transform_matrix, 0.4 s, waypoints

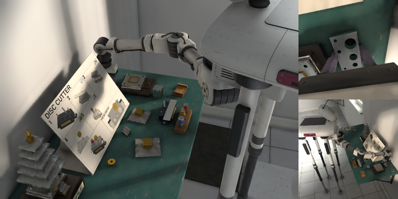R 868 -144 12, 1 -1 -100, 94 35 1, 56. Base. Camera -54 838 1021, 44 -63 -64, -84 -55 -3
matrix: -0.350 0.937 0.008 0.868 0.937 0.350 -0.005 -0.144 -0.008 0.006 -1.000 0.012; gripper: 0.056
base: 0.000 0.000 0.000

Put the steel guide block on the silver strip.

matrix: -0.366 0.930 0.006 0.867 0.930 0.366 -0.005 -0.144 -0.007 0.004 -1.000 0.044; gripper: 0.040
